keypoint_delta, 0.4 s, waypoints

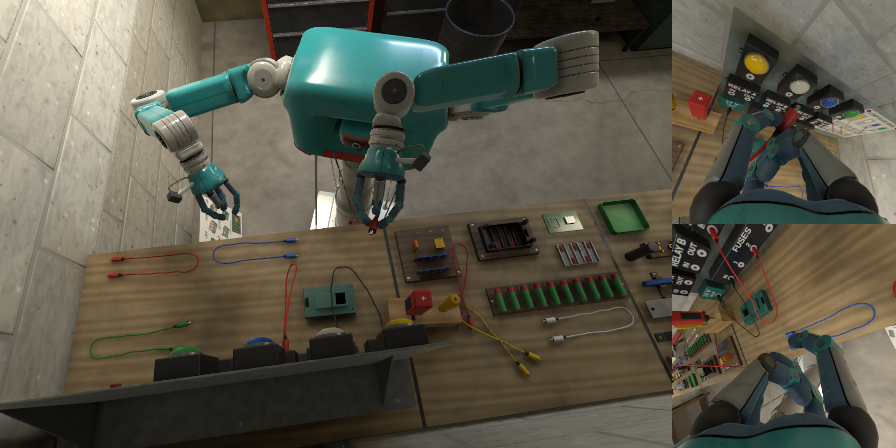R -254 751 373, 35 79 -50, -22 59 78, 0, tips 0 22 80, 15 0 123, 0 -7 98, -15 0 123. L 74 550 259, -13 50 -86, -19 -86 -48, 0, tips 0 -22 80, 12 0 123, 0 8 98, -10 0 122. Base. Camera 1860, 1 91 42, 100 -1 0

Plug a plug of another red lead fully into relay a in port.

R499500500502500500502500500t500501505i500500500m500490489r501500500 L559491519493491498495492496t500499505i487500493m500509490r515500491 B500500500
